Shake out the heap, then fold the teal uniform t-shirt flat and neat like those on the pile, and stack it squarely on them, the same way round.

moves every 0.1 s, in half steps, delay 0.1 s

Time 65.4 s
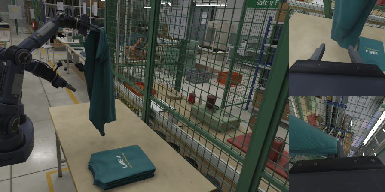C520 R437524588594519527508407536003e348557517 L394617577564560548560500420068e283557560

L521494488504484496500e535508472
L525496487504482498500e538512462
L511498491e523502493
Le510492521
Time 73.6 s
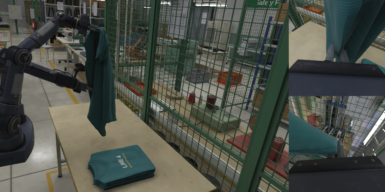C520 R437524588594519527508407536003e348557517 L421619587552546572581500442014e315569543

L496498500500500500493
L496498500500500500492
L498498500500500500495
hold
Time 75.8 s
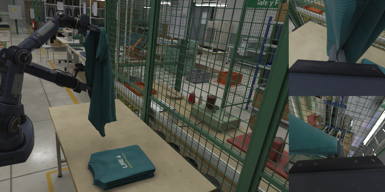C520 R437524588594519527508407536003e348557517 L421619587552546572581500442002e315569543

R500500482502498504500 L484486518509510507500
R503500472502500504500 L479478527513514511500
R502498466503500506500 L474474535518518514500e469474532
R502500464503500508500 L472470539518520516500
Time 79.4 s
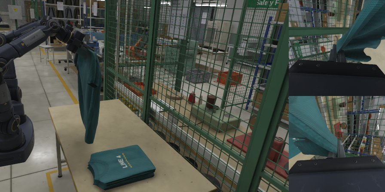C520 R433551549578550538545413522003e346557471 L394550629578550538455587478002e278556605

hold
hold
hold
hold
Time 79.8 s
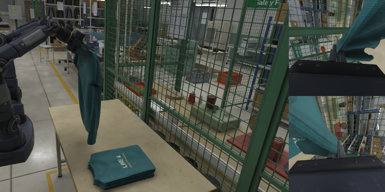C520 R433551549578550538545413522003e346557471 L394551629578550538455587478002e278556605

hold
hold
hold
hold
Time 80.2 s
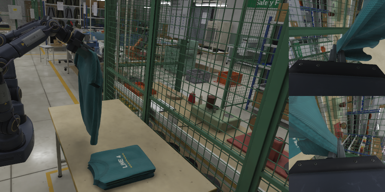C520 R433551549578550538545413522003e346557471 L394551629578550538455587478002e278556605

hold
hold
hold
hold
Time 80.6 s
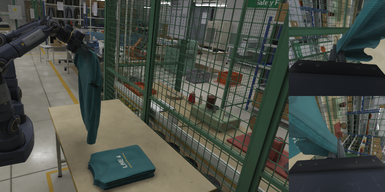C520 R433551549578550538545413522003e346557471 L394551629578550538455587478002e278556605

hold
hold
hold
hold
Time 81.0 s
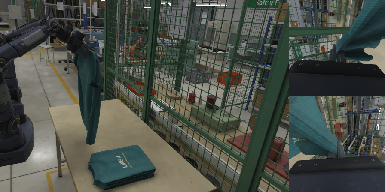C520 R433551549578550538545413522003e346557471 L394551629578550538455587478002e278556605

hold
hold
hold
hold
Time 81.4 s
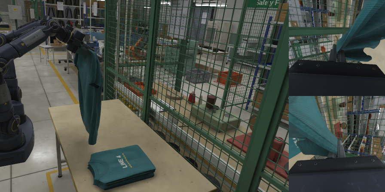C520 R433551549578550538545413522003e346557471 L394551629578550538455587478002e278556605

hold
hold
hold
R499498494 L494498503
R501498492 L492498505
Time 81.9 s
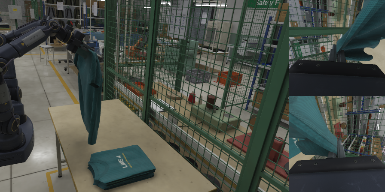C520 R433551549578550538545413522003e346557471 L394551629578550538455587478002e278556606

R501498490 L493498507
R501498490 L493498507
R501498490 L493498507
R501498490 L495498507
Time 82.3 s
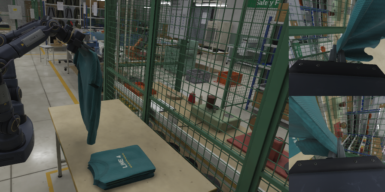C520 R434551547578550538545413522003e346557470 L393550631578550538455587478002e277557608

R501498490 L495498507
R501498490 L493498507
R501498490 L493498507
R501498492 L492498505
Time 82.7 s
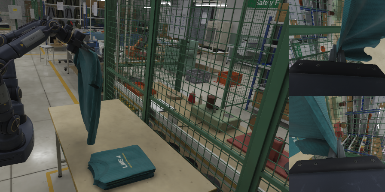C520 R435550545578550538545413522003e346558469 L392551633578550538455587478002e277557609

L494498503
R498498496
hold
hold
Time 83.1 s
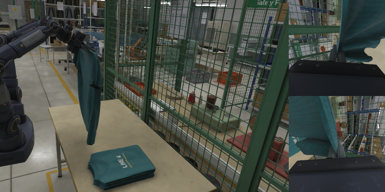C520 R435550545578550538545413522003e346558469 L392551633578550538455587478002e276558610

hold
hold
hold
hold
